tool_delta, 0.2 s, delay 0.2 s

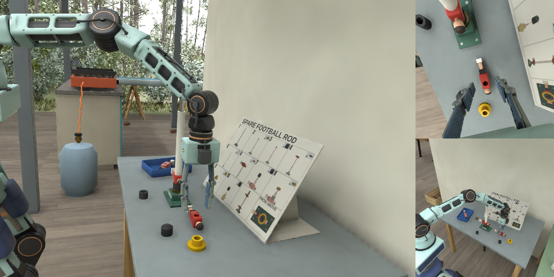R -5 383 822, 0 100 0, 95 0 32, 56. Base. Camera 453, 2 23 97, 100 -7 0

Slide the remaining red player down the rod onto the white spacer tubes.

R500500533 B500500500
